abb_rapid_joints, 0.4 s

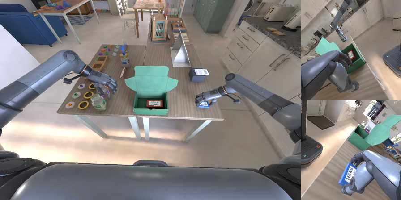R joints 33 68 -44 79 114 -69 -84, 531 -369 881, 0 0 -100, 9 100 0, 70, tips 17 3 124, 27 89 125, 6 90 125, -16 90 121. L joints 26 73 -21 110 108 -76 -54, 502 262 1035, 0 -1 -100, -7 100 -1, 52, tips 17 -13 123, 27 -81 125, 6 -81 125, -16 -81 121. Torso joints 736. Base. Head 2 54. Camera 124 2 1481, 59 2 -81, 3 -100 0
T_ROB_R: MoveAbsJ [33.3,68.3,-44.0,78.6,114.5,-68.5,-84.4], vmax, fine, tool0;
T_ROB_R: g_MoveTo 69.8;
T_ROB_R: Set_thumb [16.5,3.1,123.6];
T_ROB_R: Set_index [27.4,89.0,124.6];
T_ROB_R: Set_middle [5.6,89.8,124.7];
T_ROB_R: Set_ring [-16.4,89.8,120.9];
T_ROB_L: MoveAbsJ [25.8,72.6,-20.9,109.6,108.2,-76.3,-54.4], vmax, fine, tool0;
T_ROB_L: g_MoveTo 51.9;
T_ROB_L: Set_thumb [16.6,-12.6,123.5];
T_ROB_L: Set_index [26.6,-80.9,124.8];
T_ROB_L: Set_middle [5.6,-81.1,124.7];
T_ROB_L: Set_ring [-15.7,-81.3,120.8];
Set_torso [736.2];
Set_base [0.0,0.0,0.0];
Set_head [1.6,54.1];

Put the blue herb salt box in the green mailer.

T_ROB_R: MoveAbsJ [33.3,70.2,-43.0,80.8,115.2,-69.3,-82.8], vmax, fine, tool0;
T_ROB_R: g_MoveTo 54.9;
T_ROB_R: Set_thumb [16.9,14.3,124.4];
T_ROB_R: Set_index [26.5,82.1,124.7];
T_ROB_R: Set_middle [5.6,86.9,123.8];
T_ROB_R: Set_ring [-16.5,88.1,121.0];
T_ROB_L: MoveAbsJ [25.7,72.7,-20.9,109.7,108.3,-76.2,-54.4], vmax, fine, tool0;
T_ROB_L: g_MoveTo 51.7;
T_ROB_L: Set_thumb [16.8,-12.1,123.5];
T_ROB_L: Set_index [27.0,-80.4,124.8];
T_ROB_L: Set_middle [5.6,-80.6,124.7];
T_ROB_L: Set_ring [-16.0,-81.5,120.8];
Set_head [1.5,54.1];
